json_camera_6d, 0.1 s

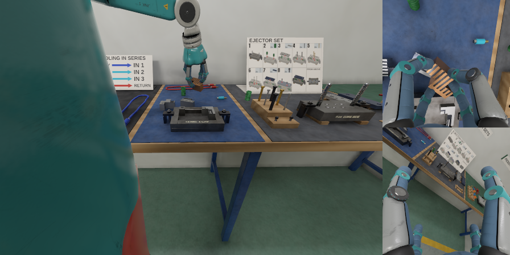R 412 19 -220, 3 -22 97, 100 7 -2, 126, tips 0 -73 123, 72 0 123, 0 72 123, -72 0 123. L 27 -190 521, 18 61 77, 58 -70 42, 34, tips 0 12 122, 34 0 123, 0 -35 123, -13 0 123. Base. Head 58 32. Camera 229, 0 -85 -53
{"right": {"position": [0.412, 0.019, -0.220], "rotation": [0.067, -0.972, -0.226, 0.997, 0.072, -0.018], "gripper": 0.126, "thumb": [0.000, -0.073, 0.123], "index": [0.072, 0.000, 0.123], "middle": [0.000, 0.072, 0.123], "ring": [-0.072, 0.000, 0.123]}, "left": {"position": [0.027, -0.190, 0.521], "rotation": [-0.797, -0.372, 0.476, 0.578, -0.698, 0.422], "gripper": 0.034, "thumb": [0.000, 0.012, 0.122], "index": [0.034, 0.000, 0.123], "middle": [0.000, -0.035, 0.123], "ring": [-0.013, 0.000, 0.123]}, "base": [0.000, 0.000, 0.000], "head": [1.011, 0.559]}

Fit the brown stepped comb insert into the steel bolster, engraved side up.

{"right": {"position": [0.413, 0.019, -0.220], "rotation": [0.067, -0.972, -0.226, 0.997, 0.073, -0.019], "gripper": 0.126, "thumb": [0.000, -0.073, 0.123], "index": [0.072, 0.000, 0.123], "middle": [0.000, 0.072, 0.123], "ring": [-0.072, 0.000, 0.123]}, "left": {"position": [0.022, -0.162, 0.482], "rotation": [-0.920, -0.176, 0.350, 0.361, -0.728, 0.583], "gripper": 0.019, "thumb": [0.000, -0.002, 0.114], "index": [0.011, 0.000, 0.114], "middle": [0.001, -0.012, 0.115], "ring": [0.007, 0.000, 0.109]}, "base": [0.000, 0.000, 0.000], "head": [1.009, 0.559]}
